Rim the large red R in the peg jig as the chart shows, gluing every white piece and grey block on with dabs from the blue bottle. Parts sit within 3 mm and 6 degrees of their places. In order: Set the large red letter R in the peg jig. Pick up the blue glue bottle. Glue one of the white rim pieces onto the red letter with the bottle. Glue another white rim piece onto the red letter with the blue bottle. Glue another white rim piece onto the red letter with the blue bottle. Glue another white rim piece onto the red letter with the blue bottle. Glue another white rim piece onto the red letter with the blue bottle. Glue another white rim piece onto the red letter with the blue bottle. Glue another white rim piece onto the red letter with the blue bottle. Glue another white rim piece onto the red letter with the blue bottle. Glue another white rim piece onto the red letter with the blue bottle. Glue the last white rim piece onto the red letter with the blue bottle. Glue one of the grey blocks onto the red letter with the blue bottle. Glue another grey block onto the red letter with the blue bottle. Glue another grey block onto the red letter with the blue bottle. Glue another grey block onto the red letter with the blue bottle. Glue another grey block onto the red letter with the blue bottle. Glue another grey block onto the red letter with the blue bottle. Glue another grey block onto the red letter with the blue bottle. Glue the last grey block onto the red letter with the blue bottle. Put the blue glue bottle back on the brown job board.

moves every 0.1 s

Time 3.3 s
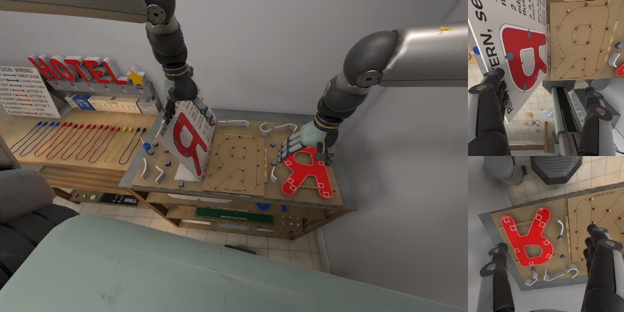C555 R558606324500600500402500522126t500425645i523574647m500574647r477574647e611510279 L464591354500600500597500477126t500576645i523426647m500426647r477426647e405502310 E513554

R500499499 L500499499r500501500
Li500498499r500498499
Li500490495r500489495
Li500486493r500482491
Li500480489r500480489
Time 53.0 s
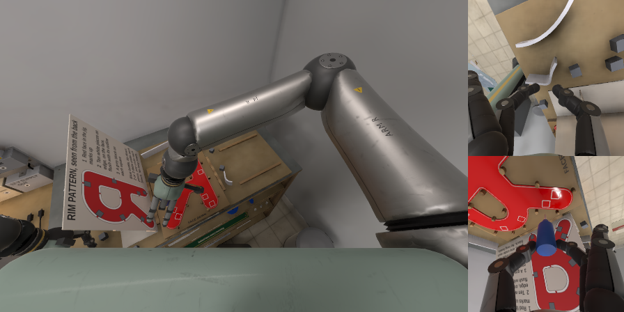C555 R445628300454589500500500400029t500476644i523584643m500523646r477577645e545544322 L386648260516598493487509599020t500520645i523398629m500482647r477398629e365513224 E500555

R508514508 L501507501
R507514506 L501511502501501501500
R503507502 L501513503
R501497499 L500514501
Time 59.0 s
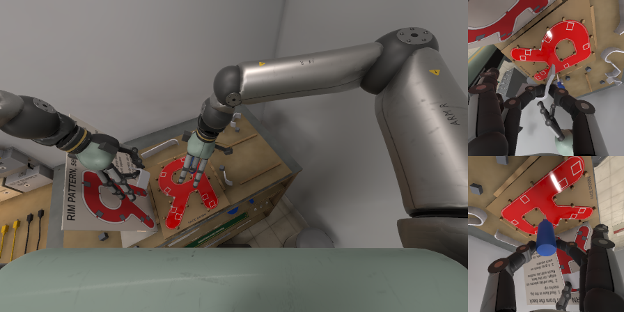C555 R466616326456590500500500400029t500476644i523584643m500523646r477577645e570535321 L429606310535593507512488599001t500512645i523419644m500493646r477416643e360523245 E500555

L509536500495503507500
L509540500494503508500
L510544500494503508500
L511549500494503509500
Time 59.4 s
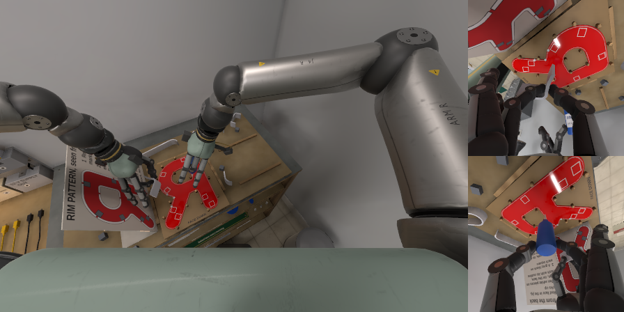C555 R466616326456590500500499400029t500476644i523584643m500523646r477577645e569535321 L432624311524597497517499599000t500512645i523419644m500493646r477416643e370513267 E500555

L511547499494503509500
L510538498495502507500
L507525498497501505500
L503511498
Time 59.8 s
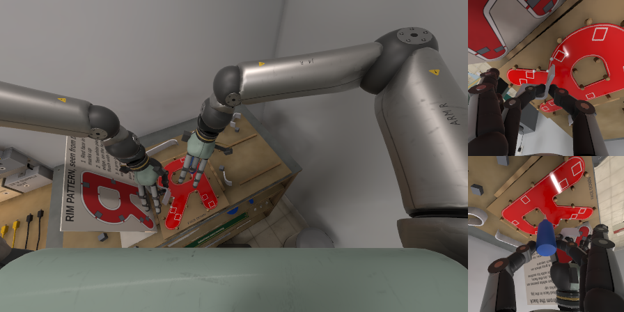C555 R466616326456590500500499400029t500476644i523584643m500523646r477577645e569534321 L436641310513598489520508598000t500512645i523419644m500493646r477416643e382515289 E500555

hold
hold
hold
hold
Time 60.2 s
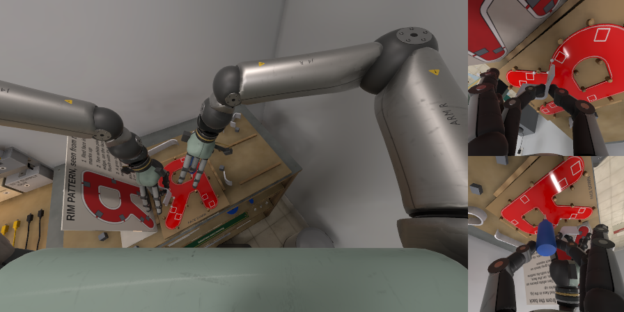C555 R466616326456590500500500400029t500476644i523584643m500523646r477577645e569534321 L436641311513599489520508598000t500512645i523419644m500493646r477416643e383515290 E500555

Lt500493497i500501500m500508497
hold
hold
Li500502501m500509496
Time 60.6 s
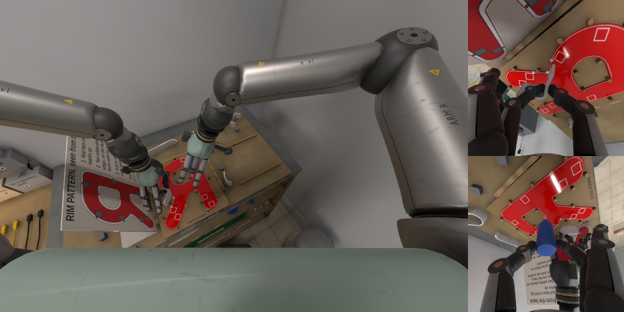C555 R466616326456590500500499400029t500476644i523584643m500523646r477577645e569534321 L436641311513599489520508598001t500511644i523420644m500493647r477416643e383515289 E500555

hold
L501499498
L501499498
hold
hold
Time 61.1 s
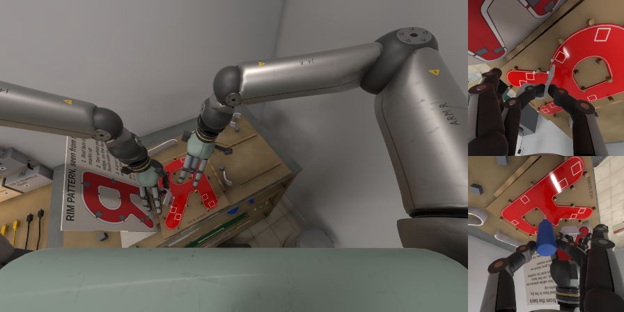C555 R466616326456590500500499400029t500476644i523584643m500523646r477577645e569535321 L436641310513599489520508598000t500511644i523422645m500493647r477416643e383515289 E500555

R501499498 L500507500498501500500
L500514501496501501500
L500517501496500501500
L501517501497500501500
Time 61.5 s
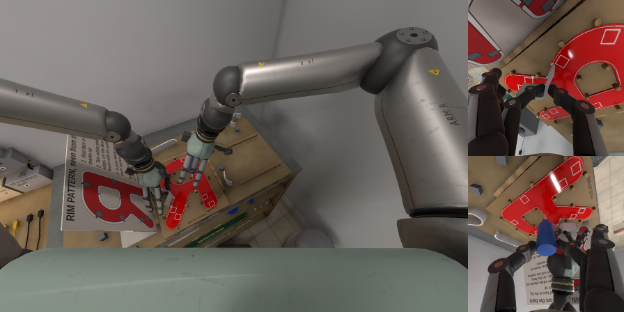C555 R466616326456590500500499400029t500476644i523584643m500523646r477577645e569534321 L436647311512598484520514597000t500511644i523422645m500493647r477416643e386518294 E500555

L500516500
L500512499
L501508498
L501505498
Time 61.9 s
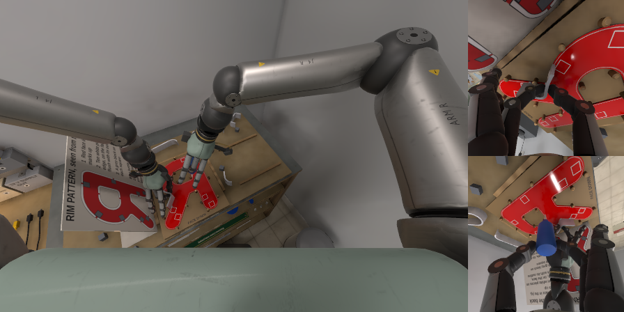C555 R466616325456590500500500400029t500476644i523584643m500523646r477577645e569534321 L436653311512598483520514597000t500511644i523422645m500493647r477416643e387522298 E500555

L501503499
hold
hold
hold
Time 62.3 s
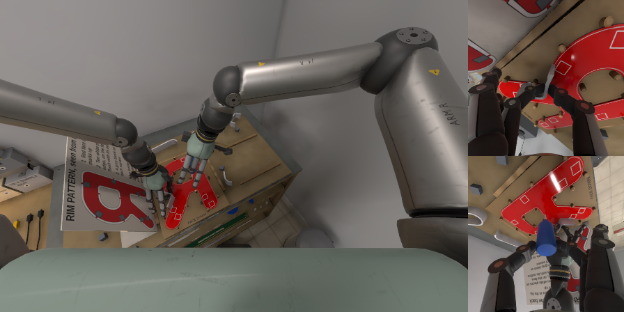C555 R466616325456590500500500400029t500476644i523584643m500523646r477577645e569534321 L435653311512598483520514597000t500511644i523422645m500493647r477416643e387523298 E500555

hold
hold
L501497499
L501496499
L501497499
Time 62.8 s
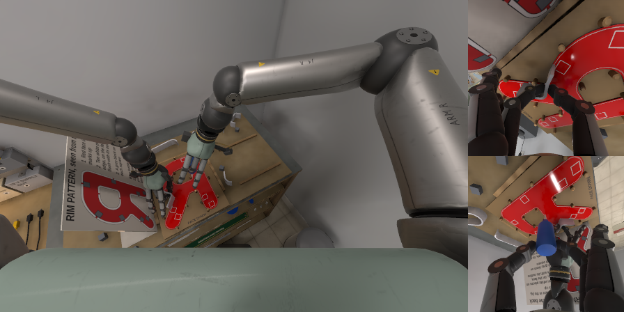C555 R466616325456590500500499400029t500476644i523584643m500523646r477577645e569535321 L435653311512598483520514597000t500511644i523422645m500493647r477416643e387522298 E500555

hold
L501501499
L501502499
hold
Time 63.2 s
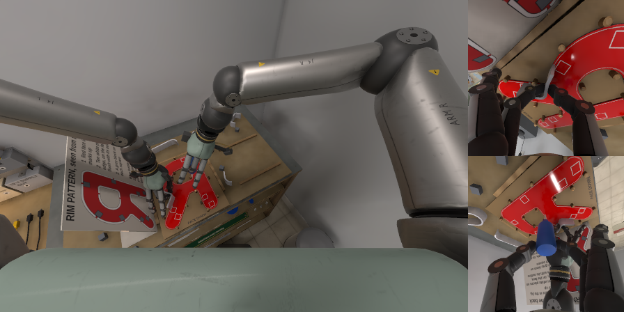C555 R466616325456590500500499400029t500476644i523584643m500523646r477577645e569535321 L435653311512598483520514597000t500511644i523422645m500493647r477416643e387523298 E500555

L501500500
hold
hold
L501500499t500496498m500507497r500496498
Lt500499499m500503499r500499499
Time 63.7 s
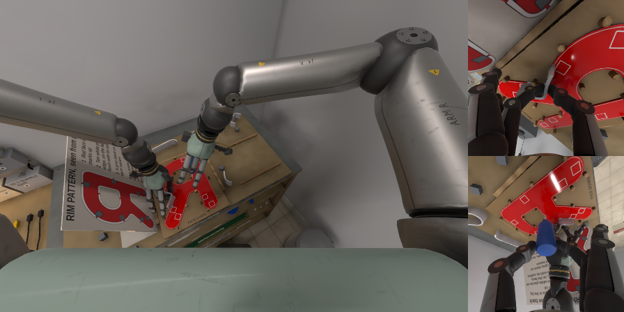C555 R466616326456590500500500400029t500476644i523584643m500523646r477577645e569535321 L435653311512598483520514597001t500511644i523422645m500492647r477415642e388523298 E500555

Lt500501500m500499500r500501500
Lr500501501
L501500499t500501500m500499500r500503502
Lt500501500
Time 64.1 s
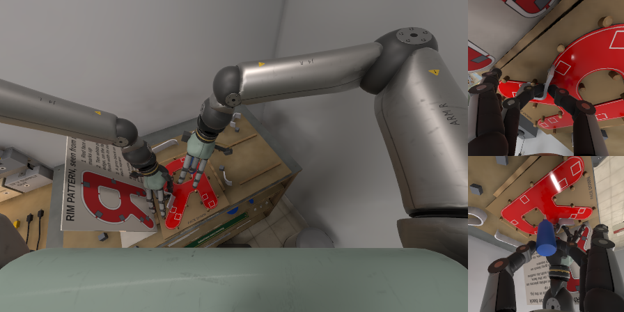C555 R466616325456590500500499400029t500476644i523584643m500523646r477577645e569535321 L435654311512598483520514597004t500512644i523422645m500490647r477416643e388523298 E500555

Lt500504500i500495498m500496499r500497498
L501496499t500508500i500489494m500491499r500490494
L501485499t500507501i500484490m500493500
L501473499t500504501i500484489r500490493
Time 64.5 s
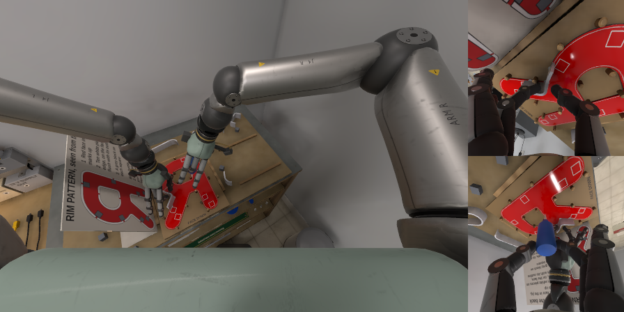C555 R466616325456590500500499400029t500476644i523584643m500523646r477577645e569534321 L435649311512598483520514597017t500518644i523410639m500484646r477409639e387521297 E500555

L498461500501499500500i500487491r500491493
R500499498 L495452502502498501500i500491493r500492494
R491502499 L489446506505498502500i500495496r500493494
R480507500 L482445509507497503500i500497497
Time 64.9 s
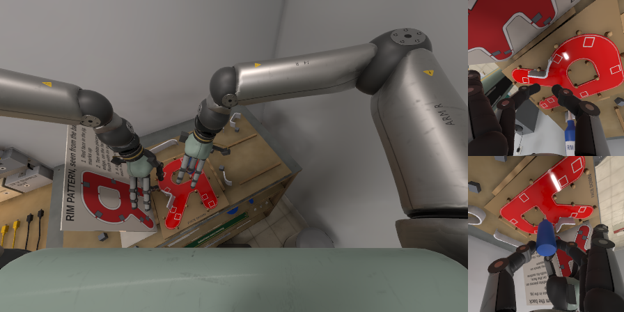C555 R463617326456590500500499400029t500476644i523584643m500523646r477577645e567535321 L431628314510599489518509598018t500519645i523399631m500483647r477400631e382509285 E500555

R468514500 L477443512508496504500r500497497
R463520499 L475443513509496505500e490480458
R474523499 L475442513509496505500
R489521499 L474442513509496504500
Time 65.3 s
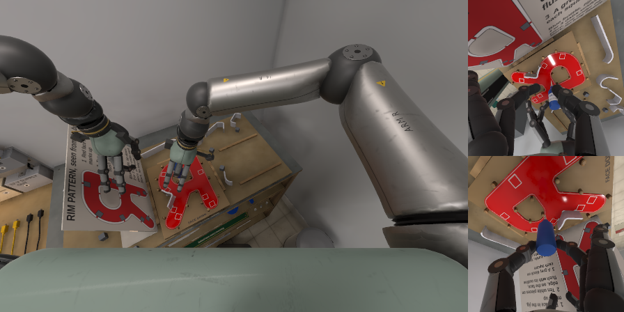C555 R451626326457590499500499400029t500476644i523584643m500523646r477577645e554541322 L421604320505600503511496599018t500519645i523398629m500483647r477398629e378500264 E500555

R500512500 L469446512509495505500
L462453511508495505500
L452464508507495506500
L443474506506494506500
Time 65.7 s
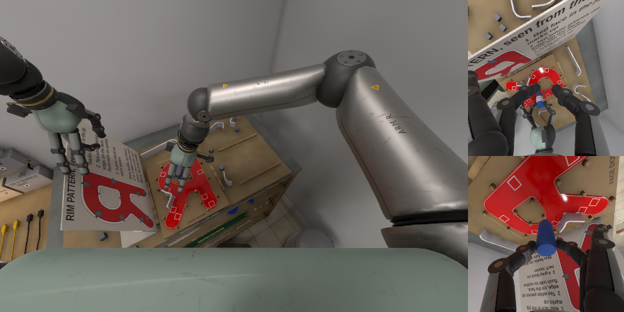C555 R450628327456590500500500400029t500476644i523584643m500523646r477577645e552543323 L401585325497599515504485599018t500519645i523398629m500483647r477398629e374497248 E500555

L438486503504494506500
L436495501502495506500
L437501500502495506500e500498490
L438504499502495506500e501497494
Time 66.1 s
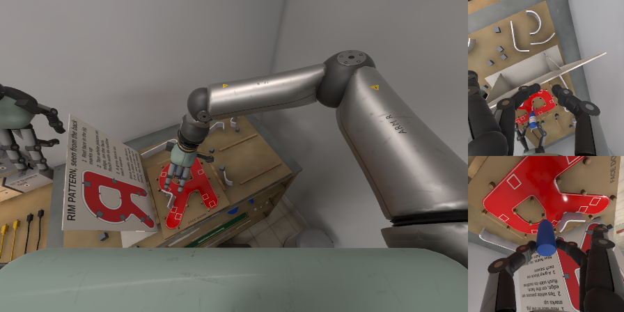C555 R451628327456590500500500400029t500476644i523584643m500523646r477577645e553543323 L373584326489598519498481598018t500519645i523398629m500483647r477398629e372499240 E500555

L441513499501495505500e495506501
L445527500500494503500
L452542502499495501500
L462551503498496498500
